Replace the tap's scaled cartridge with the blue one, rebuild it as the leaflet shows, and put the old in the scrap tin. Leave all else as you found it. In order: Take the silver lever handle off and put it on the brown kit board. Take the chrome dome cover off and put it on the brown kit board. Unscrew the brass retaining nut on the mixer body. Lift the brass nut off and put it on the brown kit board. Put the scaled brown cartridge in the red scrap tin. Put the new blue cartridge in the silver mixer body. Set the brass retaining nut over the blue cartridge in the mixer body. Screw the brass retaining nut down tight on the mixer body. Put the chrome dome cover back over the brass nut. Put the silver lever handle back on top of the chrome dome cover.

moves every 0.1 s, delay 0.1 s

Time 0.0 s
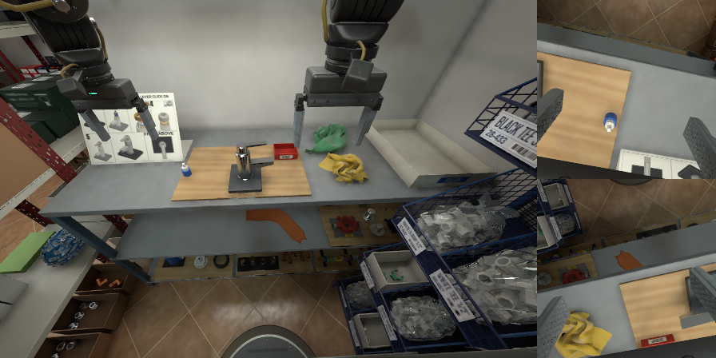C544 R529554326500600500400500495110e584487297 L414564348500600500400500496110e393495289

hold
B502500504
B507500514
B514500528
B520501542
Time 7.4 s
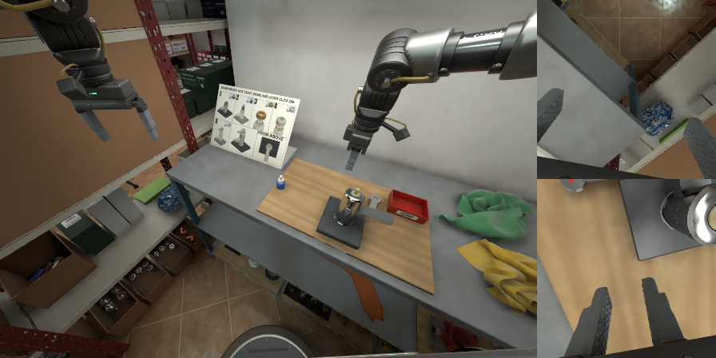C544 R564595359500600500449499414030e601508309 L413564347500600500400500496110e393495289

R497483464500524500540
R496483453500530500540
R495489452500534500530e521493481
R495497457499534500500e517496486
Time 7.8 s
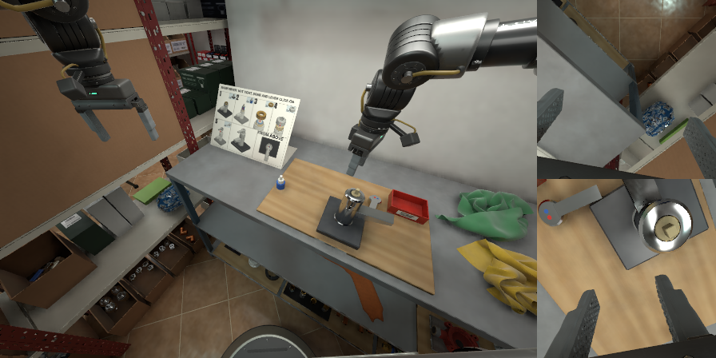C544 R563589344500600501422500437067e609505302 L413564348500600500400500496110e393495289

R497506470499529500500
R498511484499521500500
R499509494499511500500
hold
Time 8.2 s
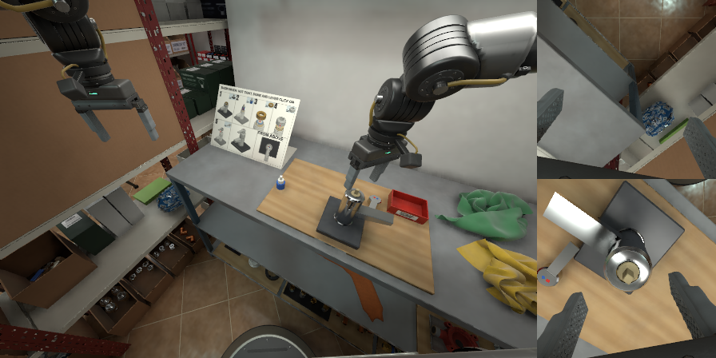C544 R562590334500600501406500467075e612506301 L413564348500600500400500496110e393495289

hold
R500500499500500500500
hold
hold
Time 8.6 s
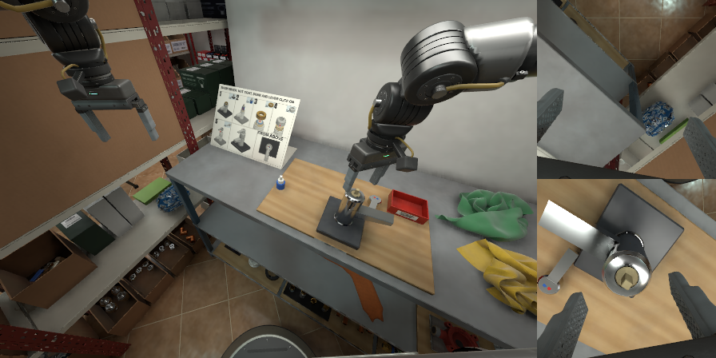C544 R562591333500600500405500470075e613507301 L413564347500600500400500496110e393495289

R500507500
R499515500
R499522500
R500524500
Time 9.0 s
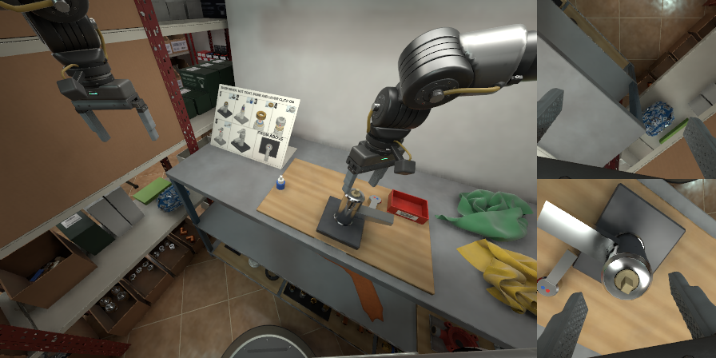C544 R562594333500600500405500470075e613508302 L413564347500600500400500496110e393495289

R501523500
R500519499
R500513499
R500507500
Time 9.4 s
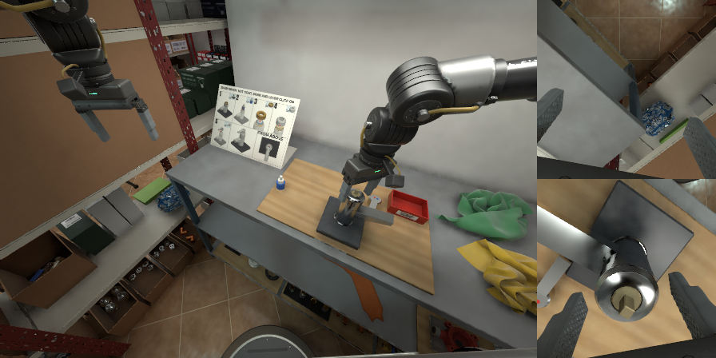C544 R562603333500600500405500470075e613514306 L413564347500600500400500496110e393495289

hold
hold
hold
R500500500500500500468
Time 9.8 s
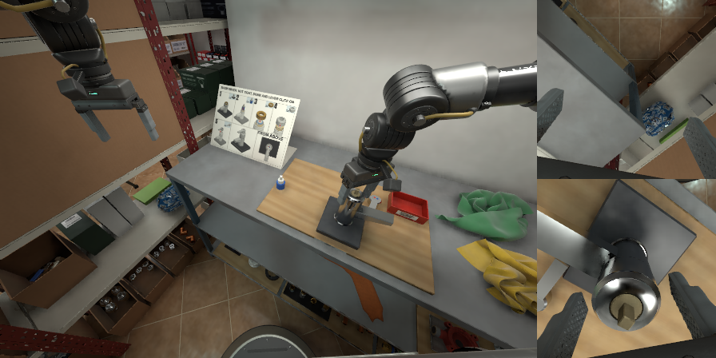C544 R562605333500600500405500470075e613515306 L413564347500600500400500496110e393495289

hold
hold
hold
hold
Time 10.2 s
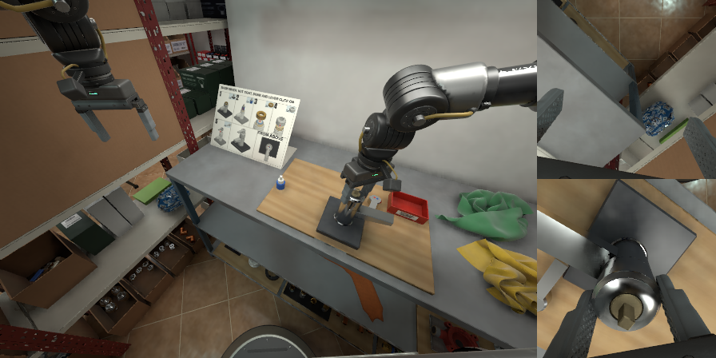C544 R562605333500600500405500470053e613515307 L413564347500600500400500496110e393495289

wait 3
R500491500e499492496
R500482500e499486492
R500471499
R498467500
R491469507
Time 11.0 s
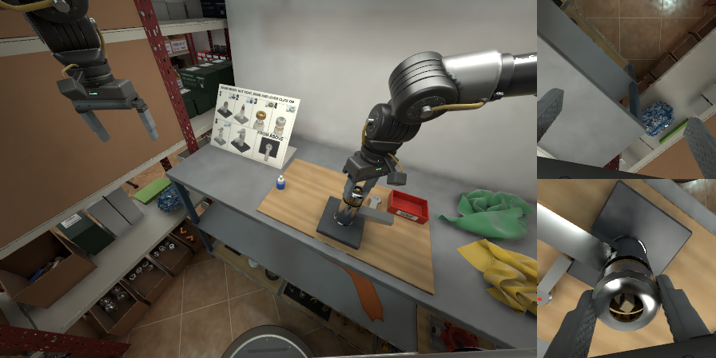C544 R562597333500600500405500470053e613509303 L413564347500600500400500496110e393495289

R483477515500501500500
R471490526500502500500
R463503533500502500500
R462518534500502500500e456509527
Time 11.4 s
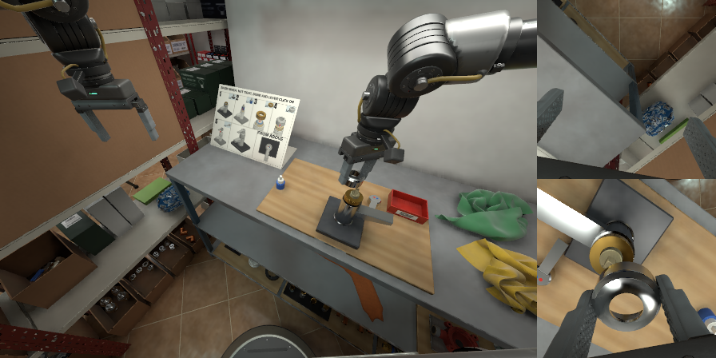C544 R555589339500600500404500471053e605506305 L413564348500600500400500496110e392495289

R465529532500502500500
R471539526501502500500
R477546520501502500500
R483551515501502500500
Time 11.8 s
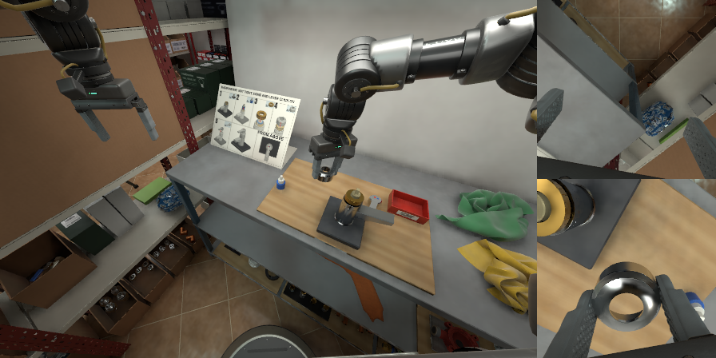C544 R541599351500600499403500474053e589511316 L413564347500600500400500496110e393495289

R488553511501502501500e486534518
R493552507e491532515
R497546503501501500500e496535513
R499536500e501533510
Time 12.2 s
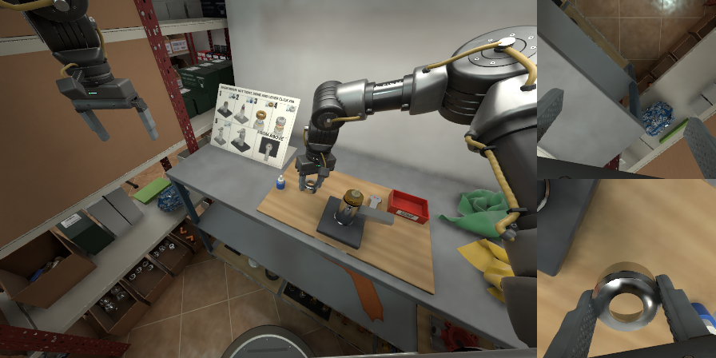C544 R535622356500600500403500477053e582529325 L413564347500600500400500496110e393495289

R500526500
R501513500
hold
R500500499
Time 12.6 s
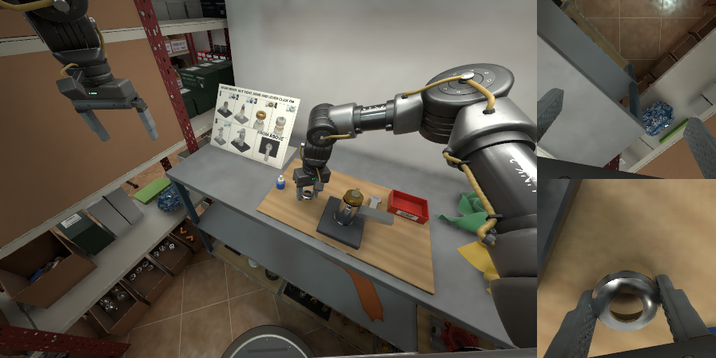C544 R535631356500600500403500477053e582535327 L413564347500600500400500496110e393495289

hold
hold
R500504500
R500508500
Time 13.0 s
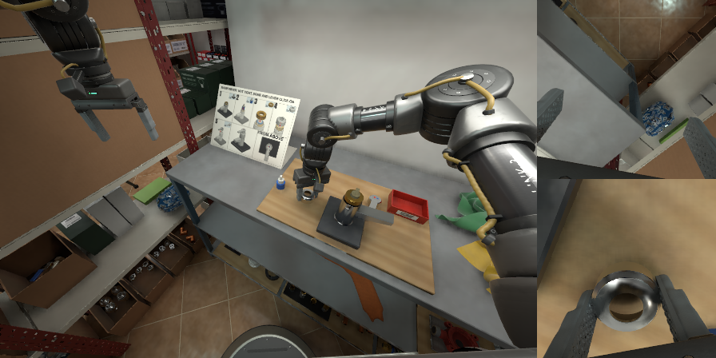C544 R535631356500600500403500477053e582535327 L413564347500600500400500496110e393495289

R500508500
R500506500
R500504500
R500502500500501500521
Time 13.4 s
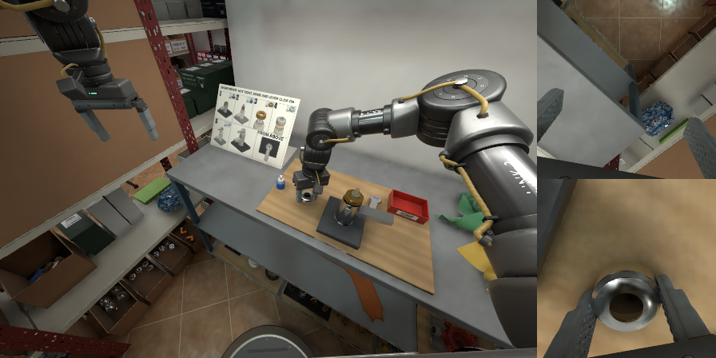C544 R535634356500600500403500477053e582537327 L413564347500600500400500496110e393495289

R500501500
R500501500500500500500
hold
hold
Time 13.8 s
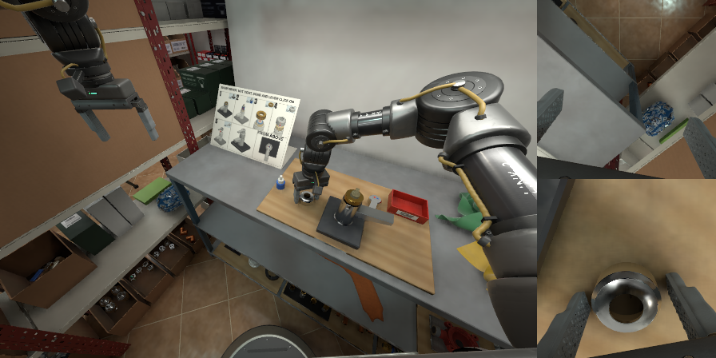C544 R535635356500600500403500477074e582537327 L413564347500600500400500496110e393495289

hold
R501485500
R501469500500500500495
R501456499
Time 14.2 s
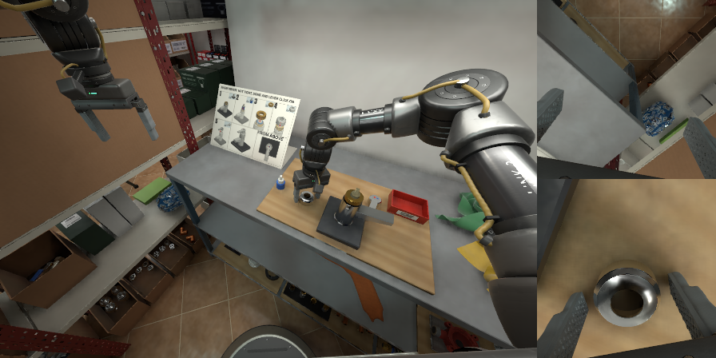C544 R535631357500600500403500477074e582536327 L413564347500600500400500496110e393495289

R503451496e505466489
R505448494
R509449491
R514451488
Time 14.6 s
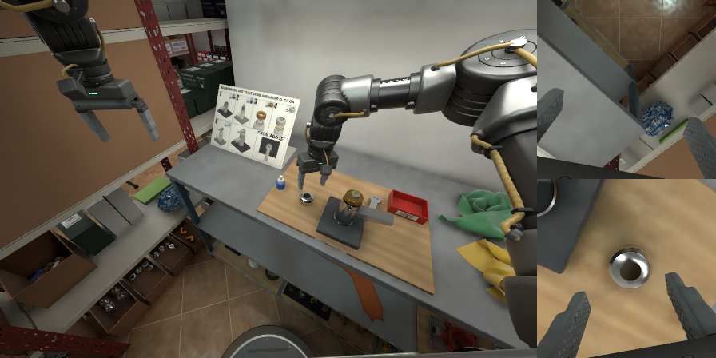C544 R537609355500600500403500477069e586521321 L413564347500600500400500496110e393495289

R519454484e519465477
R524460479e523464473
R529465474e528469471
R533474470e535481473
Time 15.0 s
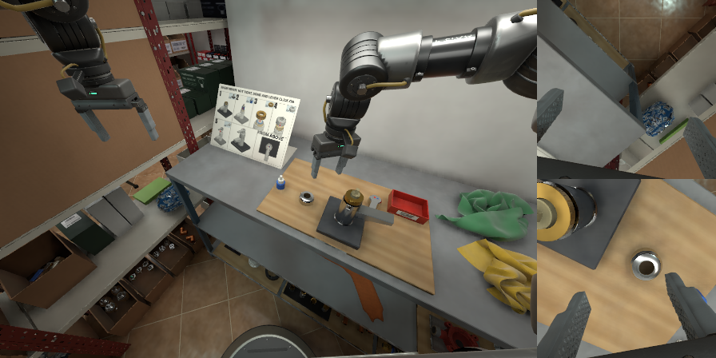C544 R545594348500600500403500477069e592510314 L413564347500600500400500496110e393495289

R535483469e538490474
R533494472e536497478
R527503477499499500500e530502483
R518509484
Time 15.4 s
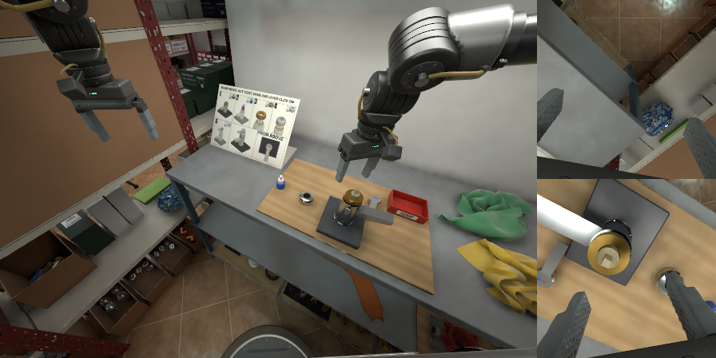C544 R558588336500600501403500477069e607505304 L413564347500600500400500496110e393495289

R510510491
R504507496
hold
hold
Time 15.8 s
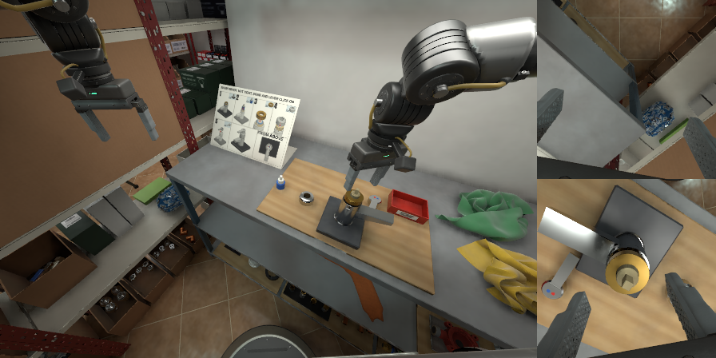C544 R562591333500600500403500476069e613507301 L413564347500600500400500496110e393495289

hold
R499507500
R499514501
R499521501
R500522501
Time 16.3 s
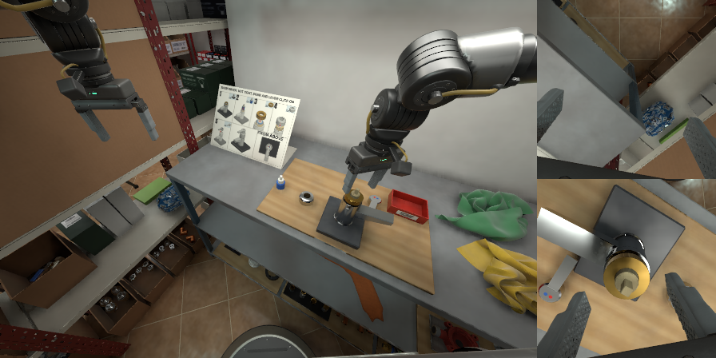C544 R562595333500600500403500476069e613509302 L413564347500600500400500496110e393495289

R500521500
R500518499
R500513499
R500507500
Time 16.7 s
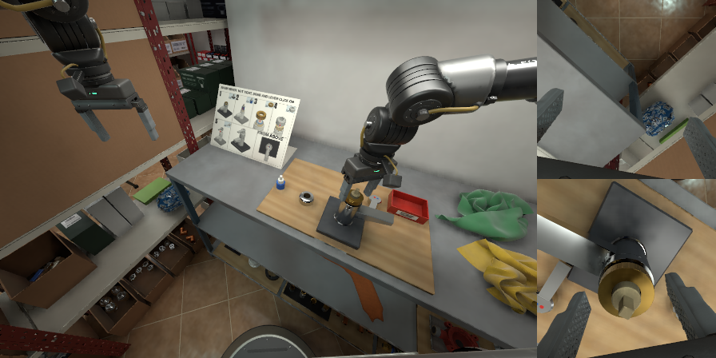C544 R562603333500600500403500476069e613514306 L413564347500600500400500496110e393495289

hold
hold
R500500499500500500468
hold
hold
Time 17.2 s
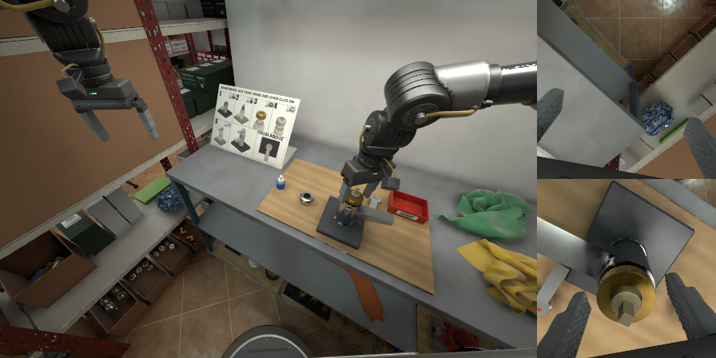C544 R562604333500600500403500476069e613515306 L413564347500600500400500496110e393495289

hold
hold
hold
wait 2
R500500500500492500500
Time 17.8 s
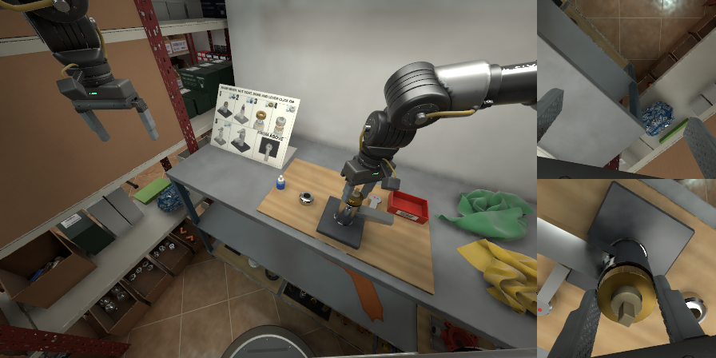C544 R562604333500600500403500476049e613515306 L413564347500600500400500496110e393495289

R500500500500483500500e499495498
R500500500500473500500
R500500500500464500500
R500500500500454500500
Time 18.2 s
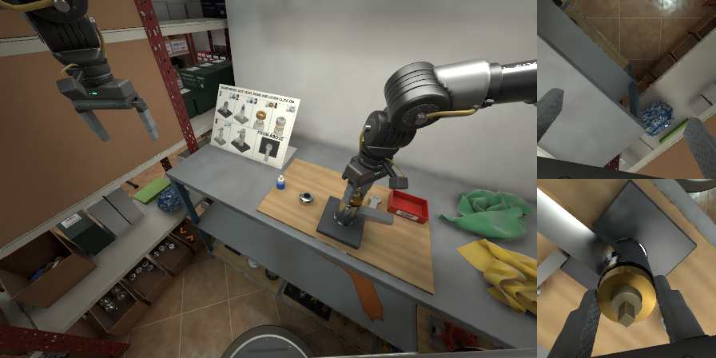C544 R562604333500600500417500445049e613514306 L413564347500600500400500496110e393495289

R500500500500446500500e499497499
R500500500500442500500
R500500500500442500500
R500500500500441500500e498495498
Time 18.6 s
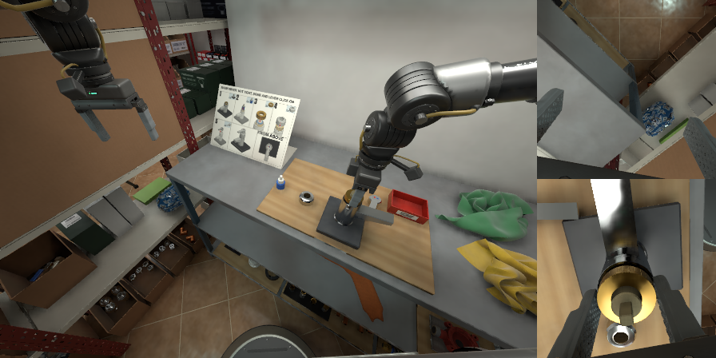C544 R562604333500600500479500402049e612513306 L413564347500600500400500496110e393495289

R500500500500441500500
R500500500500442500500
R500500500500442500500e498496499
R500500500499441500500
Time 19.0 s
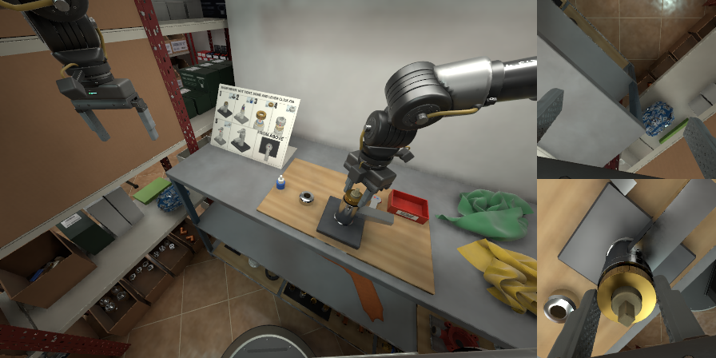C544 R562604333500600500557500418049e612511305 L413564347500600500400500496110e393495289

R500500500499441500500
R500500499500441500500e498496498
R500500499500441500500
R500500499500442500500e502505502
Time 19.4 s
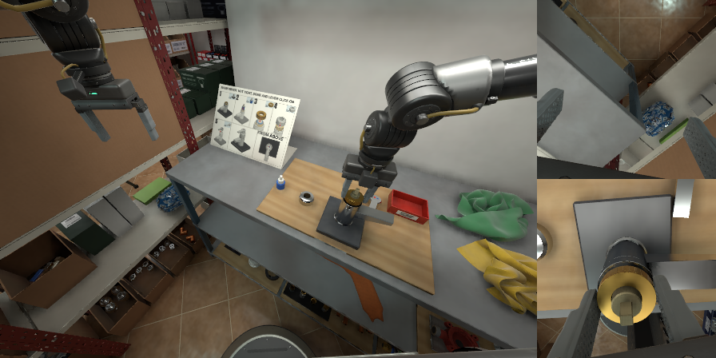C544 R562604333500600500597500476049e611510304 L413564347500600500400500496110e393495289

R500500499500442500500
R500500499500441500500
R500500499500441500500
R500500499500442500500e497496499
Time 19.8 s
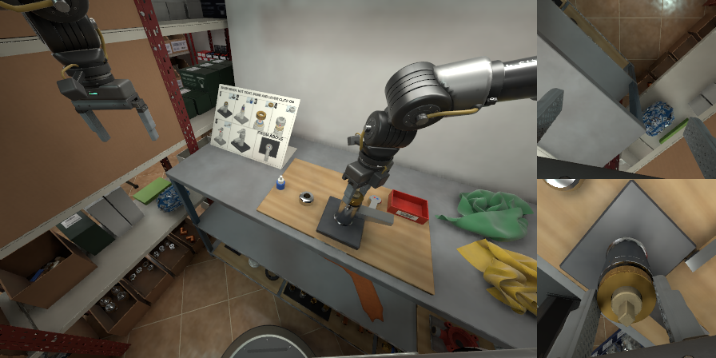C544 R562604333500600500578500563049e612511305 L413564347500600500400500496110e393495289

R500500500500442500500
R500500500500441500500
R500500500500441500500
R500500500500441500500e502505501
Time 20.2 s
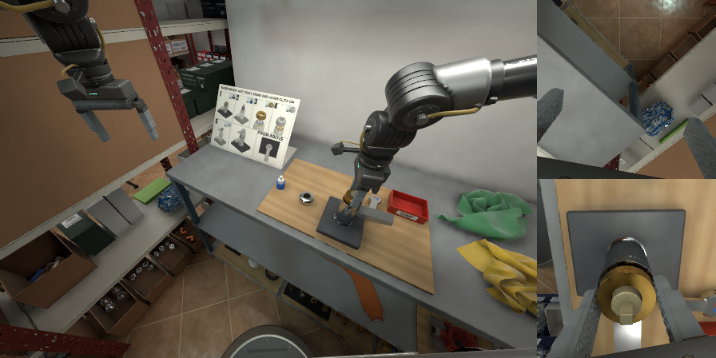C544 R562604333500600500518500598049e611510305 L413564347500600500400500496110e393495289

R500500500500445500500
R500500500500464500500
hold
R500500500500497500500
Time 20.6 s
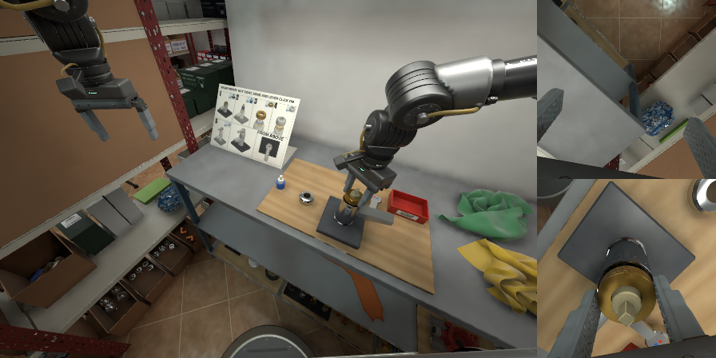C544 R561604333500600500457500590049e612511305 L413564347500600500400500496110e393495289

hold
hold
R500500500500500500515
R500500500500500500509
hold
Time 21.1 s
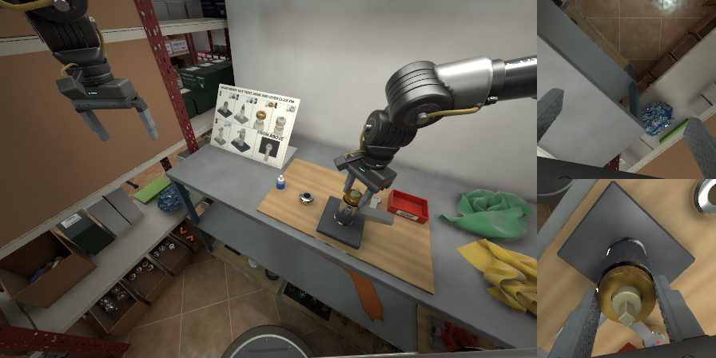C544 R561604333500600500456500590049e612511305 L413564347500600500400500496110e393495289

hold
R500500500500512500500
R500500500500533500500
R501500500500549500500
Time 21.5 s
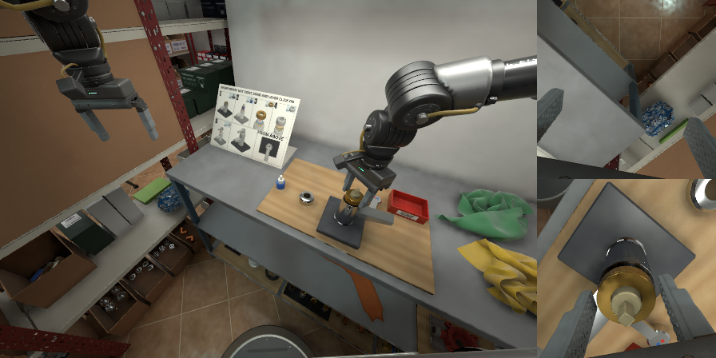C544 R562604333500600500475500597058e612511305 L413564347500600500400500496110e393495289

R500500500500555500500e501502501
R500500499500556500500
R500499499500556500500
R500500499500556500500
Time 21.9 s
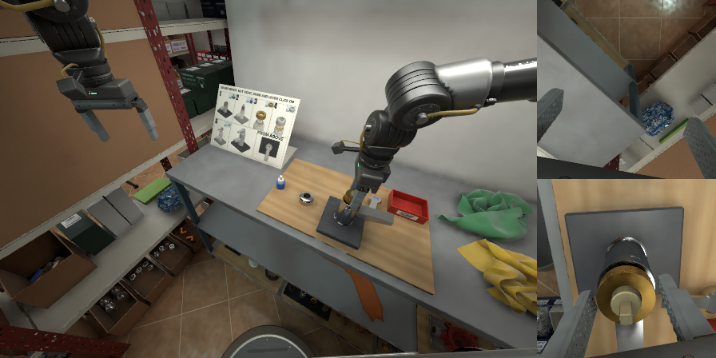C544 R562604333500600500541500591058e612512305 L413564347500600500400500496110e393495289

R500500500500556500500e500502501
R500500500500556500500
R500499500500555500500
R500500500500556500500e500502501
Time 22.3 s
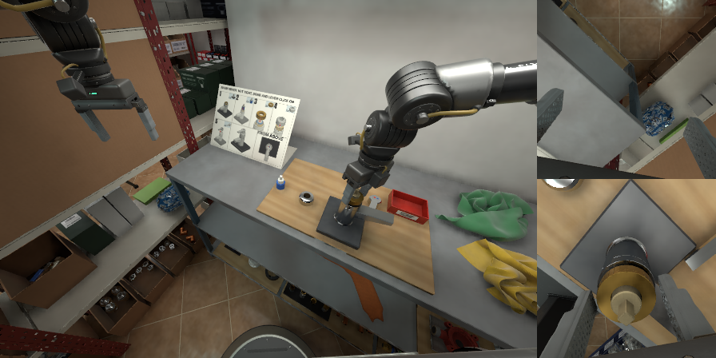C544 R562604333500600500596500527058e613514306 L413564347500600500400500496110e393495289

R500500500500556500500
R500500500500556500500
R500500500500556500500
R500500500500556500500e500502501
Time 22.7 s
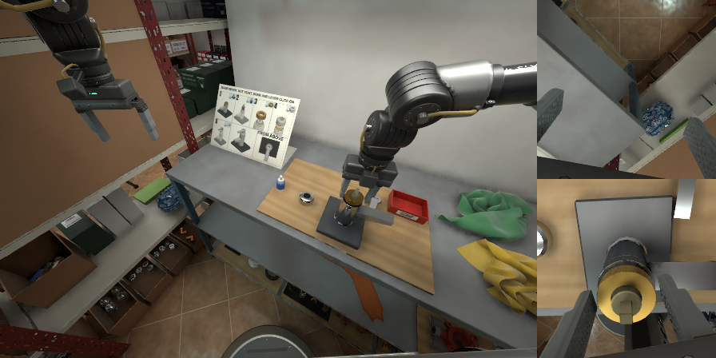C544 R562604333500600500591500459058e614515306 L413564347500600500400500496110e393495289

R500500500500556500500
R500500499500556500500
R500500499499556500500e500501501
R500500500499555500500e496492498
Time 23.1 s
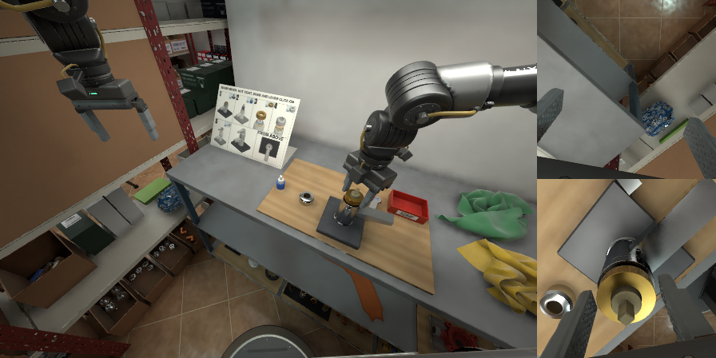C544 R562604333500600500536501407058e614517307 L413564347500600500400500496110e393495289

R500500500500556500500
R500500500500556500500e499498499
R500500500500556500500
R500499500500556500500
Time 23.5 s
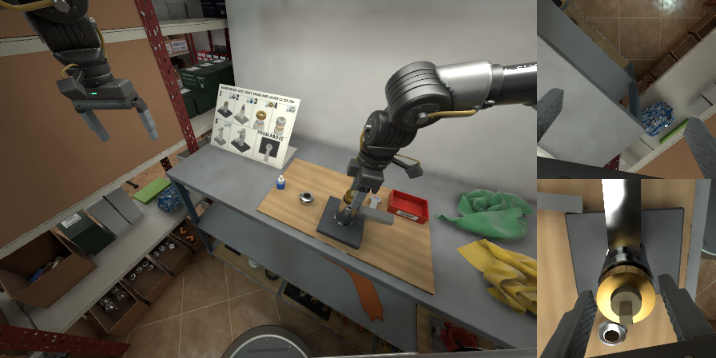C544 R562604333500600500460500408058e614515306 L413564347500600500400500496110e393495289

R500500500500556500500e501502501
R500500500500544500500
R500500500500523500500
R500500499500507500500
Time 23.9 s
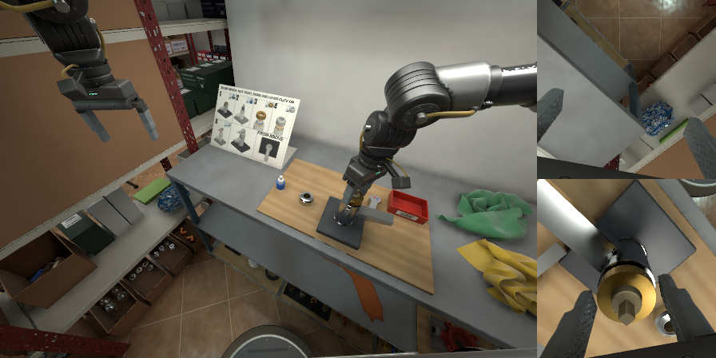C544 R562604333500600500411500455058e614516307 L413564347500600500400500496110e393495289

hold
R500500500500500500479
hold
hold
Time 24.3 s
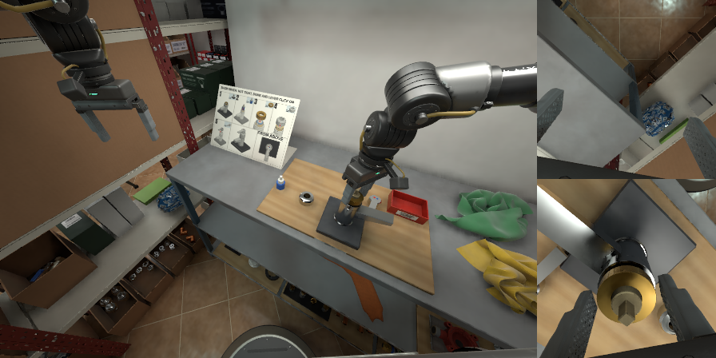C544 R562604333500600500410500456054e614516307 L413564347500600500400500496110e393495289

hold
hold
hold
R500500500500488500500
R500500500500466500500
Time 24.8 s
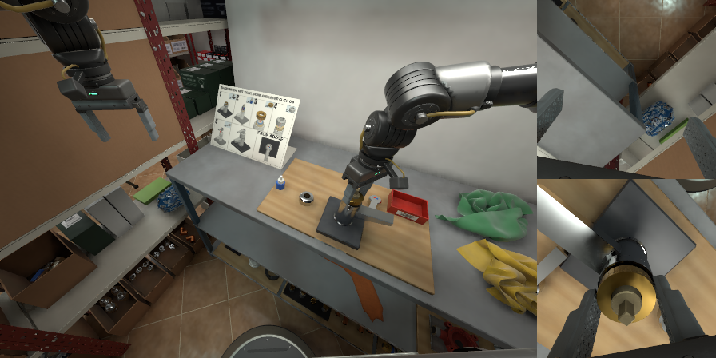C544 R562604333500600500411500455049e614516307 L413564347500600500400500496110e393495289

R500500500500449500500e498496498
R500500500500442500500
R500500500500441500500
R500500500500441500500
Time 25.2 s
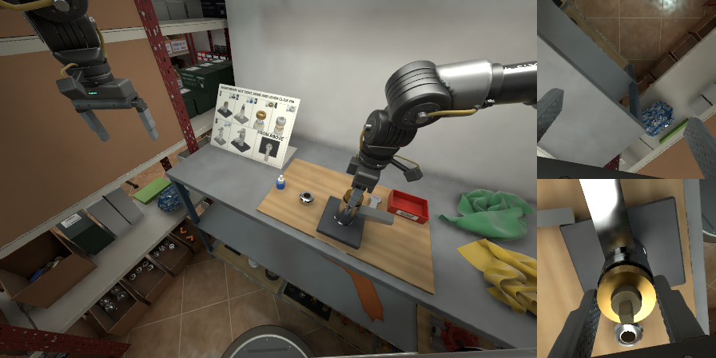C544 R562604333500600500471500404049e613515306 L413564347500600500400500496110e393495289

R500500500500442500500e498495499
R500500500500442500500
R500500500500441500500
R500500500500441500500e497496499
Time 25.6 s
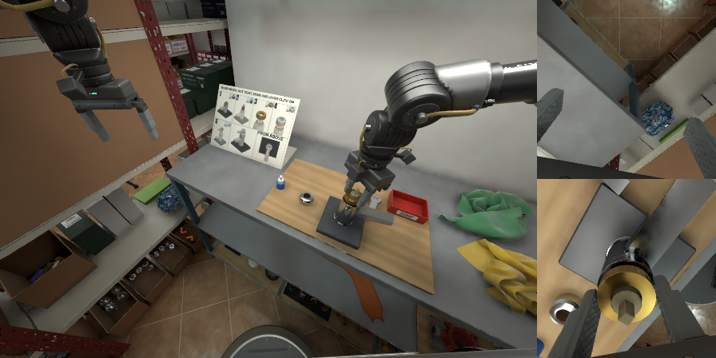C544 R562604333500600500541500409049e613514306 L413564348500600500400500496110e393495289

R500500500500442500500
R500500500500441500500
R500500500500441500500e498496499
R500500500500441500500
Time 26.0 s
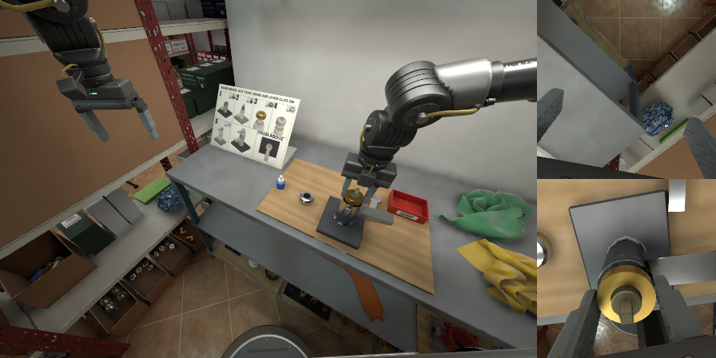C544 R562604333500600500597500477049e612512305 L413564347500600500400500496110e393495289

R500500500500441500500
R500500500500442500500e498495498
R500500500500441500500
R500499500500442500500
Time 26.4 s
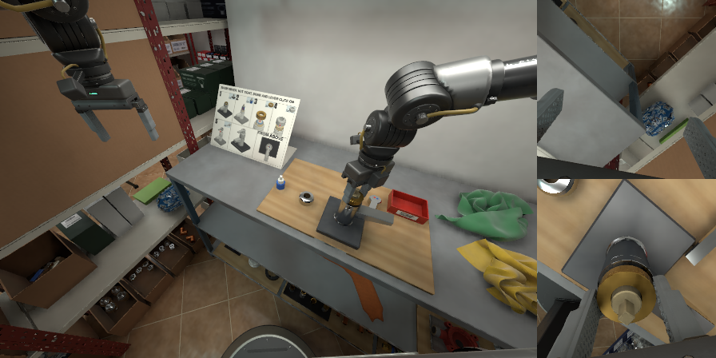C544 R562604333500600500589500546049e611511305 L413564347500600500400500496110e393495289

R500499500500441500500
R500499500500441500500
R500500500500441500500
R500499500500441500500e502503501
